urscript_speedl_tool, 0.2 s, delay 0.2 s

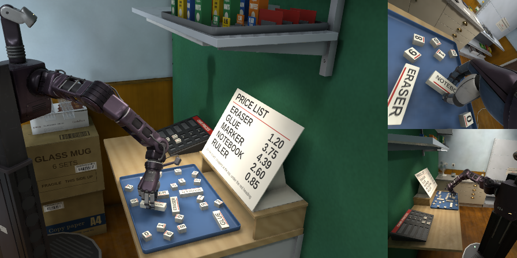R -136 717 983, 0 100 0, -26 0 -97, 21, tips 12 21 104, 20 55 106, 6 56 105, -8 33 52, -17 33 47. Base. Camera 758, 0 40 92, 100 -1 0

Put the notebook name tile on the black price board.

speedl(in_tool([-0.002, -0.280, -0.029, -0.10, -0.02, -1.22]), a=5)
rq_move(233)
set_thumb([0.000, 0.000, 0.000])
set_index([0.000, 0.000, 0.000])
set_middle([0.000, 0.000, 0.000])
set_ring([0.000, 0.000, -0.006])
set_little([-0.002, 0.005, -0.006])
set_base([0.000, 0.000, 0.00])
